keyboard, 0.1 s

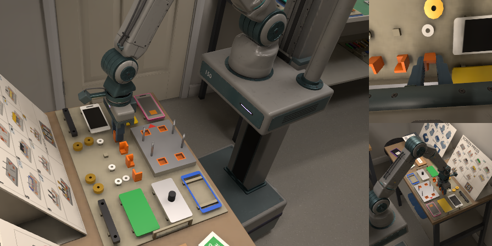R -88 715 734, 0 100 -1, -46 1 89, 19. Base. Camera 746, 9 66 75, 99 -14 0

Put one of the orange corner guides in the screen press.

> r5 x6
